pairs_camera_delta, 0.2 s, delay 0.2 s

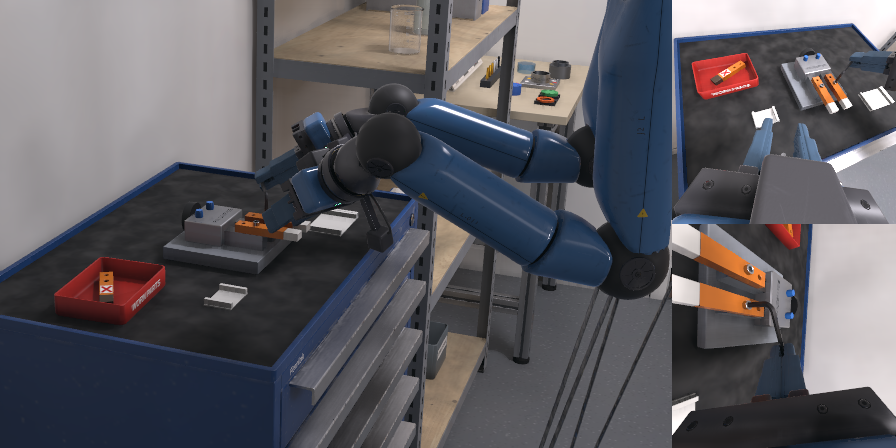R -108 -69 1702, -88 47 12, -48 -79 -38, 4. L -66 -10 1436, -56 36 75, 72 -22 65, 30. Base. Camera 639, 4 -93 -35

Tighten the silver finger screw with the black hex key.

R: position x=+9 y=+0 z=+0 rotation rx=-0.9 ry=+4.7 rz=+1.2 grip=-4 | L: position x=+1 y=-1 z=+0 rotation rx=+0.0 ry=+0.0 rz=+0.1
